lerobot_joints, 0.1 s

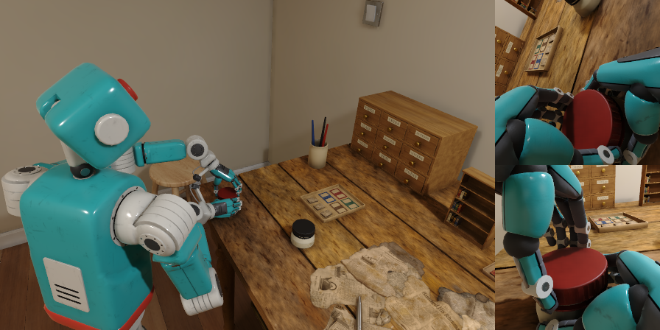R joints 13 11 -32 110 -51 -70 128, 409 -113 781, 86 19 -48, 29 -95 13, 50, tips 12 2 82, 12 62 82, 2 63 83, -9 61 80, -18 59 72. L joints 85 -1 -83 56 90 -55 -25, 410 -111 807, 0 1 -100, -24 97 1, 48, tips 18 -6 82, 13 -65 83, 3 -63 83, -7 -57 80, -19 -60 71. Torso joints 253. Camera -308 -426 1403, 80 28 -54, 32 -95 -1
{"right_j1.pos": 13.0, "right_j2.pos": 11.0, "right_j3.pos": -32.0, "right_j4.pos": 110.0, "right_j5.pos": -50.5, "right_j6.pos": -70.0, "right_j7.pos": 128.4, "right_grip.pos": 79, "right_thumb_x.pos": 11.9, "right_thumb_y.pos": 2.3, "right_thumb_z.pos": 82.2, "right_index_x.pos": 11.9, "right_index_y.pos": 61.7, "right_index_z.pos": 82.3, "right_middle_x.pos": 1.7, "right_middle_y.pos": 63.3, "right_middle_z.pos": 82.5, "right_ring_x.pos": -8.8, "right_ring_y.pos": 61.4, "right_ring_z.pos": 80.2, "right_little_x.pos": -17.8, "right_little_y.pos": 59.4, "right_little_z.pos": 71.9, "left_j1.pos": 85.3, "left_j2.pos": -1.1, "left_j3.pos": -82.7, "left_j4.pos": 55.5, "left_j5.pos": 89.7, "left_j6.pos": -54.8, "left_j7.pos": -24.7, "left_grip.pos": 76, "left_thumb_x.pos": 18.4, "left_thumb_y.pos": -5.9, "left_thumb_z.pos": 82.1, "left_index_x.pos": 12.8, "left_index_y.pos": -65.0, "left_index_z.pos": 82.6, "left_middle_x.pos": 2.5, "left_middle_y.pos": -63.1, "left_middle_z.pos": 82.6, "left_ring_x.pos": -7.4, "left_ring_y.pos": -57.4, "left_ring_z.pos": 80.5, "left_little_x.pos": -18.6, "left_little_y.pos": -60.1, "left_little_z.pos": 71.2, "t1.pos": 252.7}

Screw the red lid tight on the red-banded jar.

{"right_j1.pos": 12.8, "right_j2.pos": 11.8, "right_j3.pos": -31.9, "right_j4.pos": 110.5, "right_j5.pos": -49.2, "right_j6.pos": -69.2, "right_j7.pos": 127.8, "right_grip.pos": 56, "right_thumb_x.pos": 5.9, "right_thumb_y.pos": 40.3, "right_thumb_z.pos": 71.2, "right_index_x.pos": 13.9, "right_index_y.pos": 38.7, "right_index_z.pos": 81.3, "right_middle_x.pos": 4.7, "right_middle_y.pos": 50.3, "right_middle_z.pos": 82.5, "right_ring_x.pos": -7.8, "right_ring_y.pos": 55.4, "right_ring_z.pos": 80.3, "right_little_x.pos": -18.0, "right_little_y.pos": 59.5, "right_little_z.pos": 72.4, "left_j1.pos": 86.0, "left_j2.pos": 0.8, "left_j3.pos": -84.9, "left_j4.pos": 60.8, "left_j5.pos": 84.7, "left_j6.pos": -52.5, "left_j7.pos": -13.5, "left_grip.pos": 53, "left_thumb_x.pos": 5.4, "left_thumb_y.pos": -40.8, "left_thumb_z.pos": 70.1, "left_index_x.pos": 16.8, "left_index_y.pos": -43.0, "left_index_z.pos": 82.5, "left_middle_x.pos": 6.5, "left_middle_y.pos": -52.1, "left_middle_z.pos": 81.6, "left_ring_x.pos": -6.4, "left_ring_y.pos": -57.3, "left_ring_z.pos": 80.5, "left_little_x.pos": -18.6, "left_little_y.pos": -60.1, "left_little_z.pos": 71.2, "t1.pos": 252.6}
